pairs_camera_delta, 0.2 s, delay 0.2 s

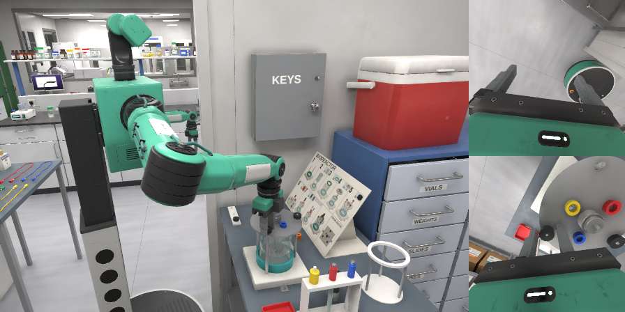R 103 226 910, 2 94 35, 57 -29 76, 35. L -272 -62 1925, 2 94 35, 44 30 -84, 110. Base. Camera 736, -2 -94 -35

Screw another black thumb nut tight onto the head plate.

R: position x=+0 y=+0 z=+0 rotation rx=-0.6 ry=-27.2 rz=-10.0 | L: position x=+0 y=+0 z=+0 rotation rx=+0.0 ry=+0.0 rz=+0.1 | base forward=+0 left=+0 turn_left=+0.0
